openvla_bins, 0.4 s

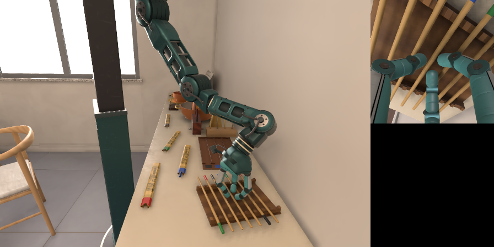R 153 222 629, -1 94 35, 98 -6 20, 19, tips 0 -18 153, 15 9 153, -15 9 152. Base. Camera 460, 1 -94 -35

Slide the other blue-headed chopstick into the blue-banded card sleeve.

128 128 128 128 128 128 0 128 143 124 122 125 128 133 126 128 128 128 128
